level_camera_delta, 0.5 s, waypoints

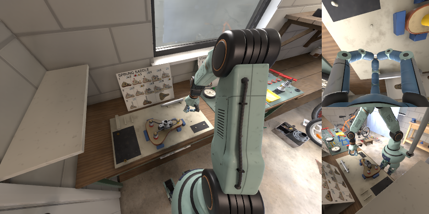R 208 632 483, 0 100 0, -93 1 36, 10, tips 0 -13 132, 11 6 133, -11 6 133. Base. Head -22 51. Camera 709, 0 77 63, 100 0 0

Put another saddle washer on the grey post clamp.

R403467426500443500490t500502499i496498498m504499498 E500500
